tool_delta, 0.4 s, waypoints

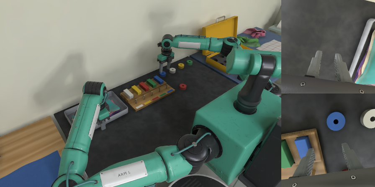R 165 808 1192, -1 100 0, 81 1 59, 56. L -181 732 625, 0 100 1, -60 -1 80, 26. Base. Camera 1748, 0 65 76, 100 0 0

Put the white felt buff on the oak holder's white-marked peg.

R525584508500500500505 L500500500 B500500500
